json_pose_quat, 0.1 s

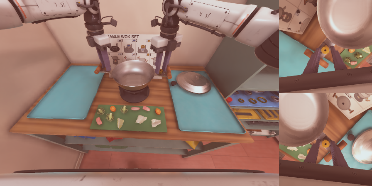R 565 -115 188, 0 0 -100, 47 -88 0, 35. L 594 186 188, -1 2 -100, -74 -67 0, 34. Base. Head 0 50. Camera 147 0 493, 64 0 -77, 0 -100 0
{"right": {"position": [0.565, -0.115, 0.188], "rotation": [0.001, 0.970, 0.244, -0.001], "gripper": 0.035}, "left": {"position": [0.594, 0.186, 0.188], "rotation": [0.007, -0.914, 0.405, 0.010], "gripper": 0.034}, "base": [0.000, 0.000, 0.000], "head": [-0.001, 0.873]}

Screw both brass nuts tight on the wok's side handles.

{"right": {"gripper": 0.000}, "left": {"position": [0.594, 0.186, 0.187], "gripper": 0.000}}
